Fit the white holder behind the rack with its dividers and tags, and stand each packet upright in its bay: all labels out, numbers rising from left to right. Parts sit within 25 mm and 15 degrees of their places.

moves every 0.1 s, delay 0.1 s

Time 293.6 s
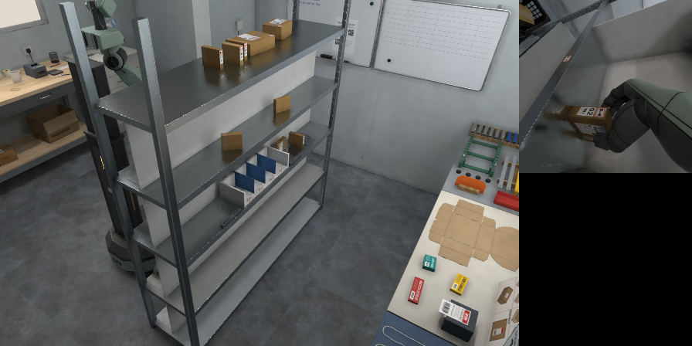C536 R478839799538577448581500558047t519523648i531589650m508589649r487548580e352767804

hold
hold
Rt500503500i500497500m500497500
Rt500506500i500494500m500494500
Rt500509500i500491500m500491500
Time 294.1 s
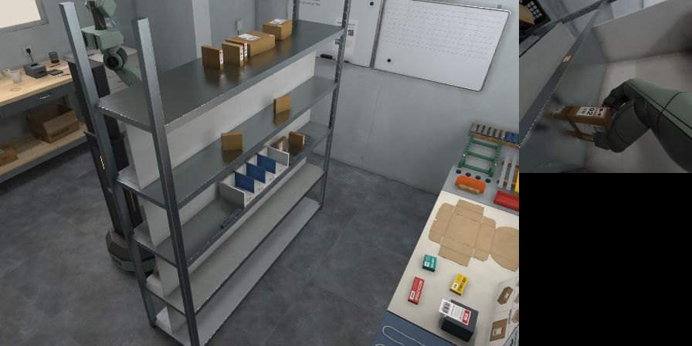C536 R478839799538577448581500558044t519524648i531587650m508587649r487548580e352767804

Rt500510500i500490500m500490500
Rt500508500i500496500m500496500
Rt500497500i499500500m501500500
Rt501504499i499498499m500498499r500500499
Rt501511497i499494498m500494497r500500496
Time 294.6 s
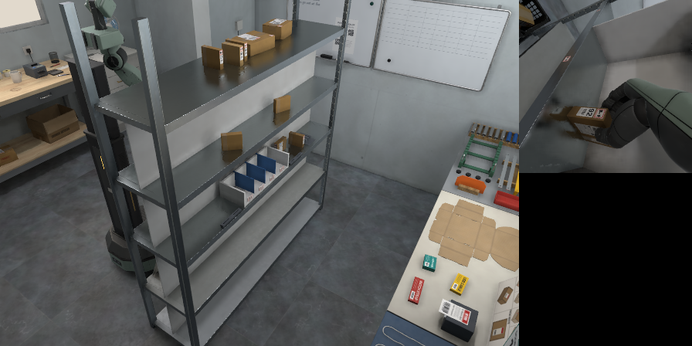C536 R478838799538577448581500558030t519531648i530580650m508580650r487548580e352767804

Rt502516496i500492498m499492497
Rr500500496
Rt501515496i499492498m500492498r500500497
Rr500500497
R498494502r500501497
